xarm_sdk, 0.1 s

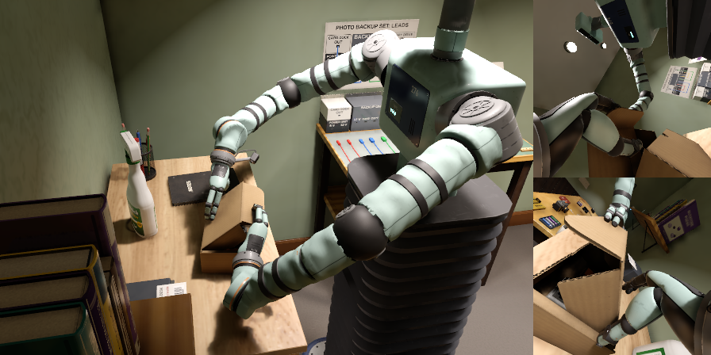R 512 -42 84, 20 17 -97, 31 92 23, 78, tips 11 -6 104, 16 84 106, 4 85 105. L 433 67 110, 4 -95 -32, 42 31 -85, 50, tips 16 -12 105, 18 -75 105, 3 -74 105. Base. Camera 549 881 773, -15 -83 -54, -98 17 1
right.set_servo_cartesian([511.9, -41.6, 84.4, 166.8, 7.7, 159.5])
right.set_gripper_position(821)
right.move_thumb(11.0, -5.7, 104.3)
right.move_index(15.6, 84.4, 105.7)
right.move_middle(3.7, 85.2, 105.5)
left.set_servo_cartesian([432.8, 66.6, 109.7, -110.8, 24.0, 173.7])
left.set_gripper_position(529)
left.move_thumb(15.5, -11.7, 104.5)
left.move_index(17.6, -74.6, 105.5)
left.move_middle(3.1, -74.1, 105.2)
base.move(0.0, 0.0, 0.0)

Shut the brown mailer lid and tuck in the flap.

right.set_servo_cartesian([511.2, -41.1, 79.1, 166.4, 7.4, 159.9])
right.set_gripper_position(819)
right.move_thumb(12.9, -5.3, 104.7)
right.move_index(18.1, 84.3, 105.9)
right.move_middle(3.7, 85.4, 105.5)
left.set_servo_cartesian([434.4, 66.6, 109.3, -111.0, 24.0, 173.7])
left.set_gripper_position(729)
left.move_thumb(11.5, 10.3, 103.5)
left.move_index(17.6, -73.2, 105.6)
left.move_middle(3.1, -72.9, 105.0)
